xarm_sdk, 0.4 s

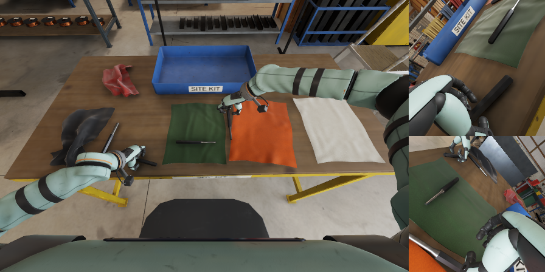R 501 -97 63, 1 0 -100, 18 98 0, 13, tips 14 21 91, 15 57 92, 6 36 62. L 324 242 0, 0 0 -100, -96 27 0, 16, tips 14 -20 91, 14 -59 91, 5 -36 63. Base. Head 0 55. Camera 98 0 557, 52 0 -86, 0 -100 0
right.set_servo_cartesian([500.8, -96.7, 63.0, -179.9, 0.8, 169.8])
right.set_gripper_position(133)
right.move_thumb(14.4, 21.5, 90.8)
right.move_index(14.5, 57.2, 91.6)
right.move_middle(5.5, 36.1, 62.2)
left.set_servo_cartesian([324.1, 242.0, 0.1, 180.0, 0.1, -105.9])
left.set_gripper_position(164)
left.move_thumb(13.6, -19.7, 90.9)
left.move_index(14.1, -59.3, 91.1)
left.move_middle(4.9, -36.4, 62.5)
base.move(0.0, 0.0, 0.0)
head.move(0.0, 55.0)

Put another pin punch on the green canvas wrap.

right.set_servo_cartesian([509.4, -107.5, 59.8, -180.1, 0.1, 179.0])
right.move_thumb(14.0, 21.7, 90.8)
right.move_middle(5.5, 36.6, 61.7)
left.set_servo_cartesian([324.2, 242.1, 0.1, 180.0, 0.0, -105.9])
left.set_gripper_position(163)
left.move_thumb(13.7, -19.6, 90.9)
left.move_index(14.0, -59.2, 91.5)
left.move_middle(4.9, -36.5, 62.5)
base.move(0.0, 0.2, 0.0)
